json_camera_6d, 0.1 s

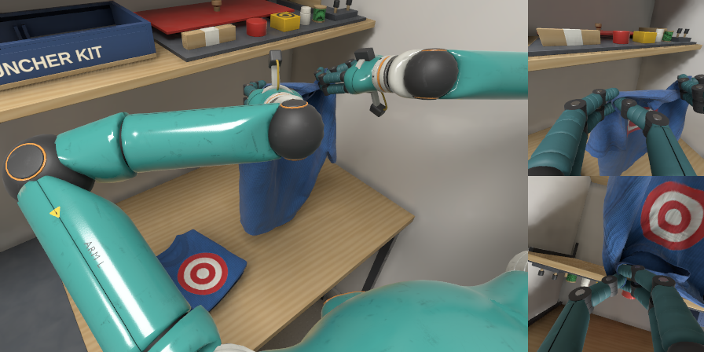R 133 -215 668, -48 -27 83, -76 59 -25, 0, tips 0 6 141, 12 9 144, -12 9 145. L 2 -160 602, -16 -44 88, 99 -7 14, 0, tips 0 5 146, 12 -4 146, -12 -6 147. Base. Camera 738, 3 -76 -65
{"right": {"position": [0.133, -0.215, 0.668], "rotation": [0.425, 0.757, 0.497, -0.765, 0.594, -0.250], "gripper": 0.000, "thumb": [0.000, 0.006, 0.141], "index": [0.012, 0.009, 0.144], "middle": [-0.012, 0.009, 0.145]}, "left": {"position": [0.002, -0.160, 0.602], "rotation": [-0.001, -0.894, -0.448, 0.988, -0.071, 0.139], "gripper": 0.000, "thumb": [0.000, 0.005, 0.146], "index": [0.012, -0.004, 0.146], "middle": [-0.012, -0.006, 0.147]}, "base": [0.000, 0.000, 0.000]}

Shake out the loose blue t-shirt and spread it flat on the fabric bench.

{"right": {"position": [0.135, -0.215, 0.670], "rotation": [0.426, 0.757, 0.496, -0.765, 0.594, -0.248], "gripper": 0.000, "thumb": [0.000, 0.027, 0.126], "index": [0.012, -0.009, 0.135], "middle": [-0.012, -0.013, 0.134]}, "left": {"position": [-0.001, -0.165, 0.597], "rotation": [-0.008, -0.893, -0.450, 0.983, -0.091, 0.162], "gripper": 0.000, "thumb": [0.000, -0.028, 0.123], "index": [0.012, 0.019, 0.133], "middle": [-0.012, 0.019, 0.133]}, "base": [0.000, 0.000, 0.000]}
